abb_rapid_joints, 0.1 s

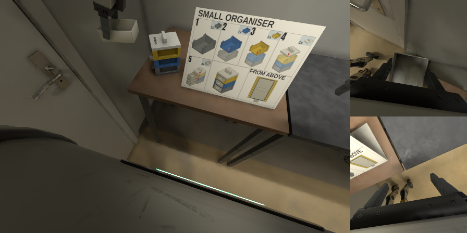R joints 109 69 -107 96 -85 88 39, 445 -389 1068, 5 -1 -100, -22 -98 0, 110. L joints 110 44 -117 72 -88 95 125, 521 389 1083, -7 34 -94, 98 20 0, 77. Torso joints 484. Base. Head 17 60. Camera 103 20 1340, 48 15 -87, 30 -96 0
T_ROB_R: MoveAbsJ [108.9,69.4,-106.7,96.2,-85.2,88.0,38.7], vmax, fine, tool0;
T_ROB_R: g_MoveTo 110.0;
T_ROB_L: MoveAbsJ [110.4,43.7,-117.3,71.8,-88.4,94.5,125.4], vmax, fine, tool0;
T_ROB_L: g_MoveTo 77.1;
Set_torso [484.0];
Set_base [0.0,0.0,0.0];
Set_head [17.2,60.2];

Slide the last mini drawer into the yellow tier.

T_ROB_L: MoveAbsJ [104.4,40.3,-117.4,63.7,-87.7,92.0,129.5], vmax, fine, tool0;
T_ROB_L: g_MoveTo 67.1;
Set_base [0.1,0.0,0.0];
